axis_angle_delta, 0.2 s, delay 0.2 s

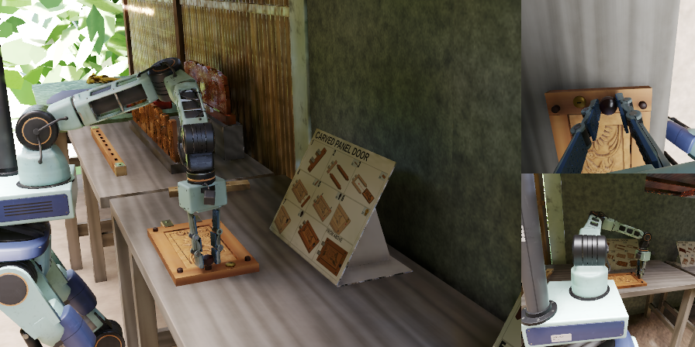R 403 -370 53, 0 1 -100, -94 -34 -1, 30. Base. Camera 235 -1980 686, 18 95 -26, 98 -20 -5

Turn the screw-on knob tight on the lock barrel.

position: 0.0 0.0 0.0; rotation: -0.06 -0.02 -1.00 1.9; gripper: 2.1
base: 0.0 0.0 0.0
